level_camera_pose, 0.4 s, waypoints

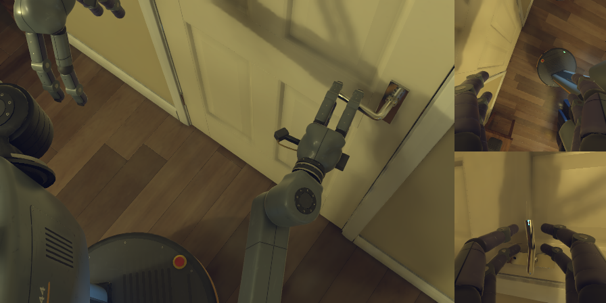R 188 896 477, 45 17 87, 8 -98 15, 40, tips 22 -30 176, 22 29 176, -22 29 176, -22 -29 176. L -276 666 466, 15 99 -4, -27 0 -96, 151, tips 22 88 176, 22 -88 176, -22 -88 176, -22 88 176. Camera 1917, -6 92 38, 100 6 0
R547724369545517587508402515040t500500500i500500500m500500500r500500500 L431667366515599496473500404151t500500500i500500500m500500500r500500500

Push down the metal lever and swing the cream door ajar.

R550731374545518587508402516040
